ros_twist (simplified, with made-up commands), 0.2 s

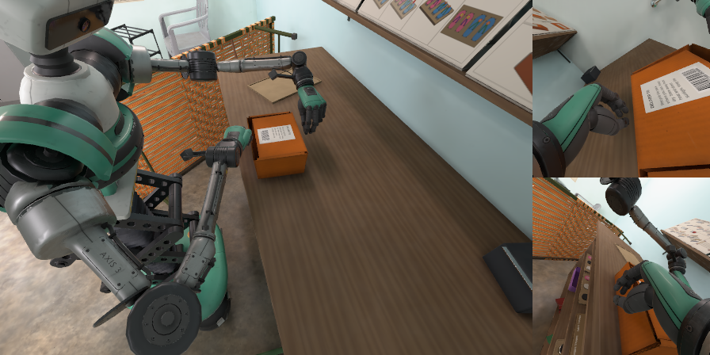R 388 32 863, 18 39 -90, 26 87 42, 6, tips 15 36 124, 24 57 125, 6 58 125, -10 40 66, -22 39 60. L 629 52 871, -8 -32 -94, -10 95 -31, 6, tips 15 -37 125, 23 -57 125, 6 -57 125, -10 -41 66, -22 -39 60. Base. Camera 354 -552 1369, 13 65 -75, 97 -25 -4

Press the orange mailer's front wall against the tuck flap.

right_twist: {linear: {x: 0.001, y: -0.001, z: 0.004}, angular: {x: 0.00, y: 0.00, z: 0.00}}
right_gripper: {position: 0.006}
right_thumb: {thumb_x: 0.000, thumb_y: 0.000, thumb_z: 0.000}
right_index: {index_x: 0.000, index_y: 0.000, index_z: 0.000}
right_middle: {middle_x: 0.000, middle_y: 0.000, middle_z: 0.000}
right_ring: {ring_x: 0.000, ring_y: 0.000, ring_z: 0.000}
right_little: {little_x: 0.000, little_y: 0.000, little_z: 0.000}
left_twist: {linear: {x: 0.000, y: 0.000, z: 0.000}, angular: {x: 0.00, y: 0.00, z: 0.00}}
left_gripper: {position: 0.006}
left_thumb: {thumb_x: 0.000, thumb_y: 0.000, thumb_z: 0.000}
left_index: {index_x: 0.000, index_y: 0.000, index_z: 0.000}
left_middle: {middle_x: 0.000, middle_y: 0.000, middle_z: 0.000}
left_ring: {ring_x: 0.000, ring_y: 0.000, ring_z: 0.000}
left_little: {little_x: 0.000, little_y: 0.000, little_z: 0.000}
cmd_vel: {linear: {x: 0.000, y: 0.000}, angular: {z: 0.00}}
